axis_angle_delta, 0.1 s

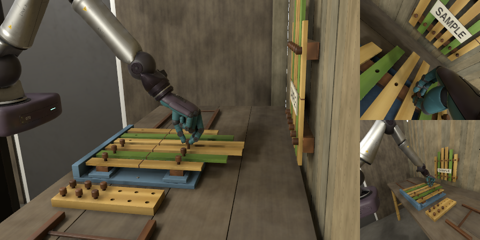R 625 23 72, 0 -1 -100, 100 4 0, 7, tips 15 35 124, 24 56 125, 6 57 125, -10 42 56, -22 42 51. Base. Camera 837 -834 362, -25 93 -26, 97 25 -5

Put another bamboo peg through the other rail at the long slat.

position: 0.0 0.0 -0.9; rotation: 0.03 1.00 -0.03 0.1; gripper: 0.0; thumb: 0.1 1.2 -0.4; index: -0.2 -0.6 -0.2; middle: 0.0 -0.7 -0.3; ring: 0.0 0.0 0.0; little: 0.0 0.0 0.0
